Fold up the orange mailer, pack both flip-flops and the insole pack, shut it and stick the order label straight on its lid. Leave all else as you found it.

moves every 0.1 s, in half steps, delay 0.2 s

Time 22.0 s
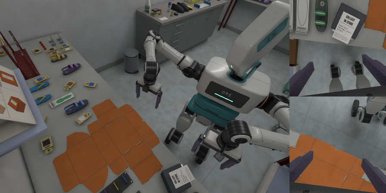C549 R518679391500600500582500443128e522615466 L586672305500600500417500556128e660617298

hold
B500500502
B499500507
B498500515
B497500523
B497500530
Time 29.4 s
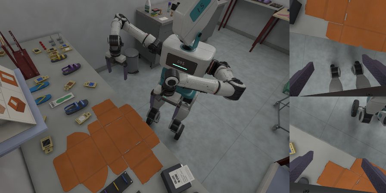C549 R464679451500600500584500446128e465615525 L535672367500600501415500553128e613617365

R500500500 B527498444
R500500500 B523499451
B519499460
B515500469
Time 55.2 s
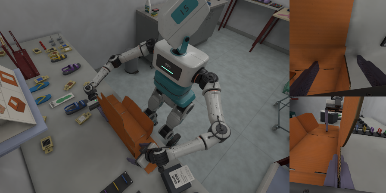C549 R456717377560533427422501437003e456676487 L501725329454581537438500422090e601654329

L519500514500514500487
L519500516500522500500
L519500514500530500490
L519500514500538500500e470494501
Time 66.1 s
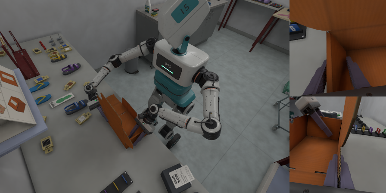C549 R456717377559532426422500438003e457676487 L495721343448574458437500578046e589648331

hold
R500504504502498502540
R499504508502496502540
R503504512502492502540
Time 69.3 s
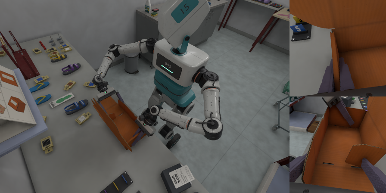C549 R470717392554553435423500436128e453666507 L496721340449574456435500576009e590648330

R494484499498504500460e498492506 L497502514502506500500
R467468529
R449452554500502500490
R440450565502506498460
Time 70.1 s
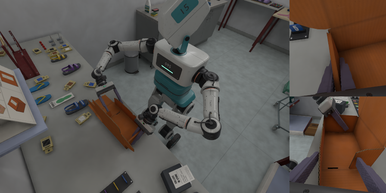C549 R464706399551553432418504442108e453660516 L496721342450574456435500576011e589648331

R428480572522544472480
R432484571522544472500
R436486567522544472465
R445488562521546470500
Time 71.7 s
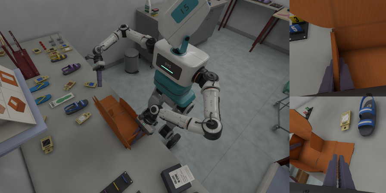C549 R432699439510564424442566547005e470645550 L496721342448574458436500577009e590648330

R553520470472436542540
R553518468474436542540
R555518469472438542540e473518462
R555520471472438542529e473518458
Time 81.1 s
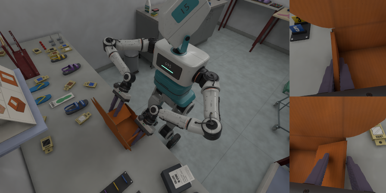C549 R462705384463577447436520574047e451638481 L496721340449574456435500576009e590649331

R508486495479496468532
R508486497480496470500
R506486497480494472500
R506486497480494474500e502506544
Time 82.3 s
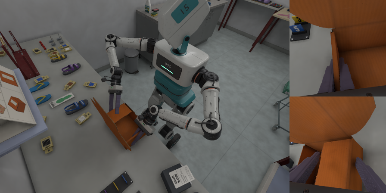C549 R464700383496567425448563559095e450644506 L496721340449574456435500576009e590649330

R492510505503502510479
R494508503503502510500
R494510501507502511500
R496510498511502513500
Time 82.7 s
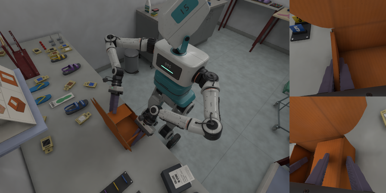C549 R462703385488569429445555563045e450645505 L496721340449574456434500575009e590649330

R498514496518502520497
R499518494524502524500
R499520492526502524500
R499520494526500524500e509476422
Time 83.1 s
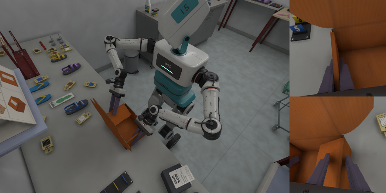C549 R462706385478574437440541569042e449644498 L496721340450574455434501575009e590649331

R499520494524500524500e512480425
R497518494520502524500
R497520494518500524503
R497520494516500521500
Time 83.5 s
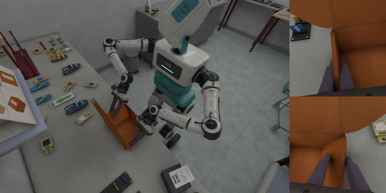C549 R461709383463579452435515575042e451639482 L496721340450574455434501575009e589649331

R498512496511500511500
R498506498504500502500
R498502500500500500497
hold
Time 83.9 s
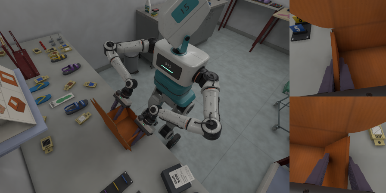C549 R461712383454579460434500575045e453639471 L496721340450574455434501575009e589649331

hold
R498502500500500500509
hold
hold
hold
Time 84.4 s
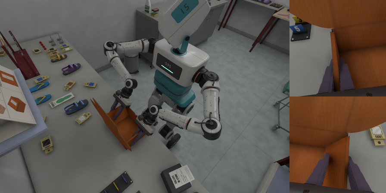C549 R461712383454579459434500575043e453639471 L496721340450574455434501575009e590649331

R500500500500500500497
hold
R500500498500500500509
hold
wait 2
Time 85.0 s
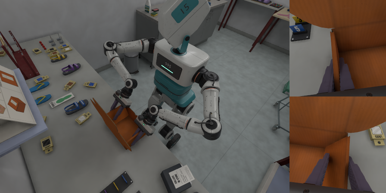C549 R461712383454579459434500575043e453639471 L496721340450574455434501575009e590649331

R494516498498500504497
R489530493496500506492
R486536495496502506500
R488532497496500506490
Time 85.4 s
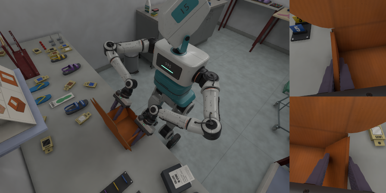C549 R460713382453578459434500575044e453640471 L496721340450574455434501575009e589649331

R490524501498500504483
R492516501498500502490
R494510501500500500490
R494506505500500500490
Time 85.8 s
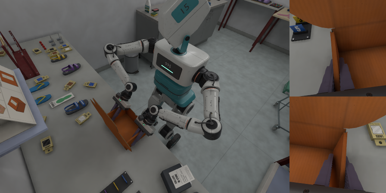C549 R457719382450575456434500575021e453644472 L496721340450574455434501575009e590649330

R494504505500500500492e500496502
R496504506502502500493
R498504502502502500495
R498504500500502500495
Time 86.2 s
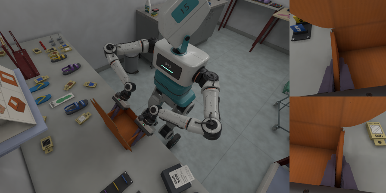C549 R456720383450574456434500575009e453644473 L496721340450574455434501575009e590649331

R498504500500500500495
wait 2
R470504475500502500507 L472506478500500498507
R444504451 L444506453
R433504440e511500471 L435506442
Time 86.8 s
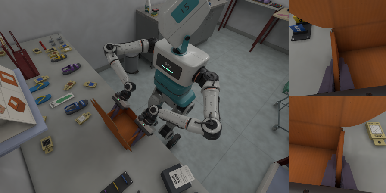C549 R456720384450574456434500575009e453644473 L496721340450574455434501575009e590649331

R440506445e511498471 L440506447
R461512461500500502500 L457514462
R484518481500498502500 L475522482502500500500
R495524490 L489524493
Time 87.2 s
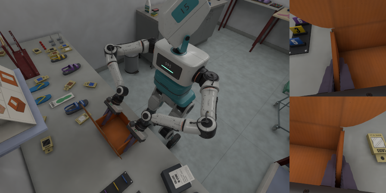C549 R443720372450574456434500575009e454644469 L483721329450574455434501575009e583649332

R501530494498498504500 L494526498498502502500
R500534496496500504500 L494528499
R500538496 L494532499
R500540496496498506500 L496532500498502502500
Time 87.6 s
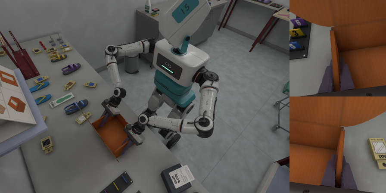C549 R441720370450574456434499575010e455645467 L481723326450574455433500575010e581650333

R501540494 L496534500498502504500
hold
hold
hold
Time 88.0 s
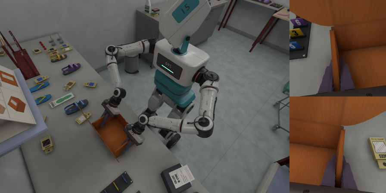C549 R441721370450575456434500575010e455645467 L481723326450574455433500575010e581651333

R499538494493500507500
hold
hold
hold
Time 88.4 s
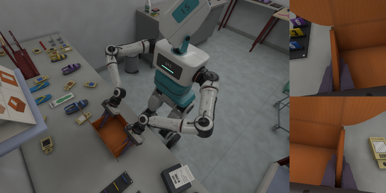C549 R441721370450575456434500575010e455645467 L481723326450574455433500575010e581651333

hold
hold
hold
hold
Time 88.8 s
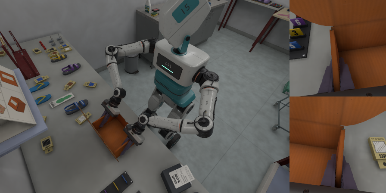C549 R441721370450575456434500575010e455645467 L481723326450574455433500575009e581651333

hold
hold
hold
hold
hold
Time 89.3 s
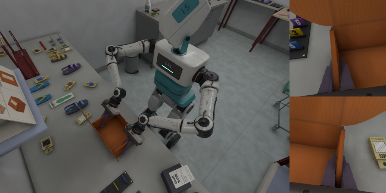C549 R441721370450575456434500575010e455645467 L481723326450574455433500575009e581651333

hold
hold
hold
hold
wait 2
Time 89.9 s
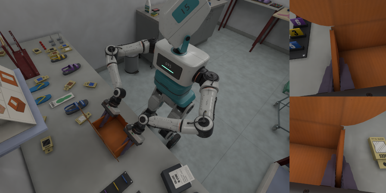C549 R441721370450575456434500575010e455645467 L481724326450574455433500575010e581651333

R499538494493498507516 L494532499496502504516
hold
hold
hold
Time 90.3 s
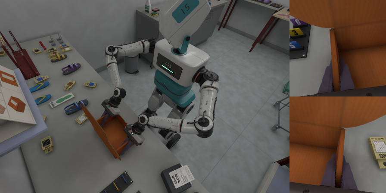C549 R441721370450575456434500575010e455645467 L481724326450574455433500575010e581651333

L496530498
hold
R492532499
R496512504495504512500 L502508498496498504500
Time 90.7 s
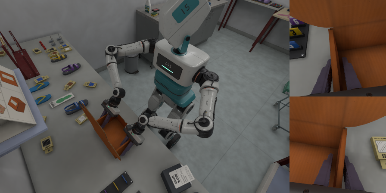C549 R442722370453576455432501573026e455645468 L480724327450575457434499576026e581650333

R505482510497504508505 L510478505496498500505
R513448517500504504500 L515444511498498498500
R520418522504502498508e497450512 L521418518502498496508
R526416526509500493500e496442518 L526418522509498491500
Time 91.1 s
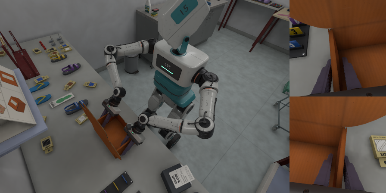C549 R443719371453577457433500574026e454644468 L482721328451576457434500575026e582649333

R528422528511496489503e498446520 L528422524513496487511
R529436541513484489500 L538432527519488488500
R533446555513470493500 L549442532525478490500
R534460569512458495500 L561456537531464493500
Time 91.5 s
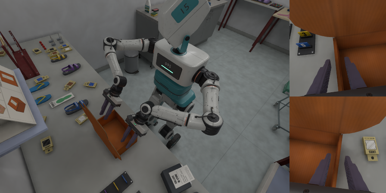C549 R449701377459583461431500572037e453633473 L488703333458583463432499573037e585638332

R535472581512448497505 L571470540535452495504
R537478585512442499500 L579478543538444497500e535484495
R539480588512440499500 L581480543540442497500
R539480588512438499500 L581480541538442497500
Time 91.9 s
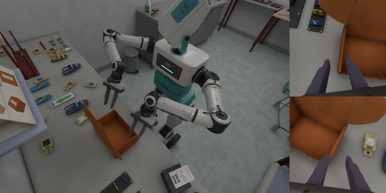C549 R457692394475587458411496545042e451628490 L502693341472592474413488549041e590632331

R539482588510438499504 L581480543538442497505
R539480588512440499500 L583480543540440497500
R539478590512440499500e518506570 L583480543540440497500
R539480588512438497500e519506564 L581480543540442497500
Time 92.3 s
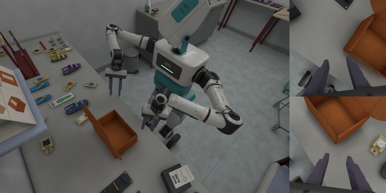C549 R466688413495591458400494500046e452629512 L520688351481598491402481502046e601631330

R539480588512438497504e519504556 L581480543540442497504
R539480590512438499500 L581480543540440497500
R539480588512440499500 L579478543540442497500
R527486562508458499500 L556484531528460496500
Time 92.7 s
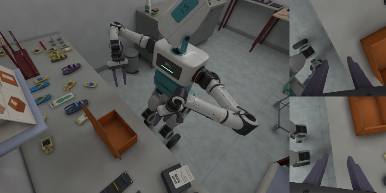C549 R474683433513594468411496455050e457630527 L538684360482598513411489455050e619633330

R510496525504482498500 L523496514512482497500
L502502502504496498500
hold
R500500500502500500500 L500500500
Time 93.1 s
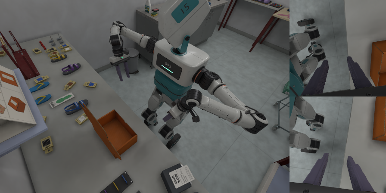C549 R479680443520595476425499434050e459632533 L548681365479595523425499434050e633636333

B500500498
B500500492
B499500485
B499500478
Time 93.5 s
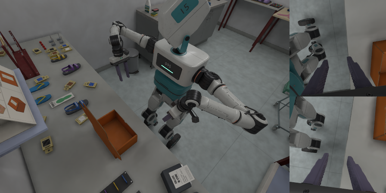C549 R479680443520595477425500434050e459632532 L547681365479595524424500435050e633636333

R500500502 B499500471
B499500464
B499500458
B498500453
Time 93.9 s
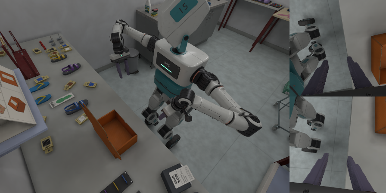C549 R478680451518595475420500440050e464632540 L541681368481595526420500441050e625636330

L498500500 B498500447
B498500442
B498500437
L500502502 B498500432
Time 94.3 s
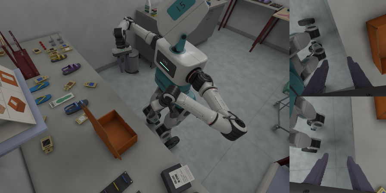C549 R479680467514595473412500453050e478632556 L527681375485595528411500454050e606636325

R502500502 B498500428
B498500426
B497501423
B497501421
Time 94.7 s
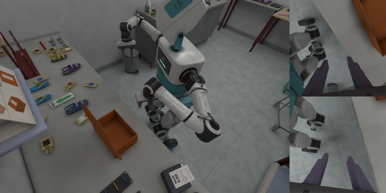C549 R483680489508595470404500473050e501632575 L511681388492595531404500474050e578636322

B497500419
B498500418
B498500418
B497500418
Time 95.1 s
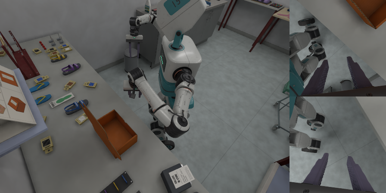C549 R494680511500595469400500498050e532632590 L497681407500595532400500498050e545636326

R500500500 B497500419
B498500421
B498500423
B497500425
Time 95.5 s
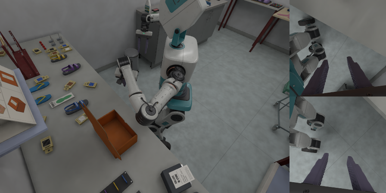C549 R511680531493595470403500523050e568632598 L487681429508595531403500523050e514636339

B497501429
B498501433
B498500437
B498500441
